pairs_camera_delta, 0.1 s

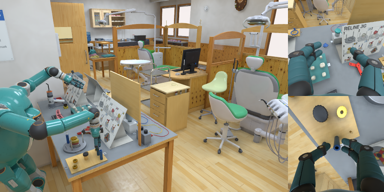R -297 324 1254, 2 94 34, -17 -33 93, 28, tips 0 -23 145, 12 22 147, -12 22 146. L -516 -79 1628, 81 47 36, 25 29 -92, 73, tips 0 46 145, 12 -45 147, -12 -44 147. Base. Camera 801, -1 -94 -35

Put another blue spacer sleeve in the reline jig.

R: position x=+0 y=+0 z=+0 grip=-5 thumb thumb_x=+0 thumb_y=+4 thumb_z=+0 index index_x=+0 index_y=-5 index_z=+0 middle middle_x=+0 middle_y=-4 middle_z=+0 | L: position x=+0 y=+0 z=+0 grip=+1 thumb thumb_x=+0 thumb_y=+1 thumb_z=+0 index index_x=+0 index_y=-1 index_z=+0 middle middle_x=+0 middle_y=+0 middle_z=+0 | base forward=+0 left=+0 turn_left=+0.0
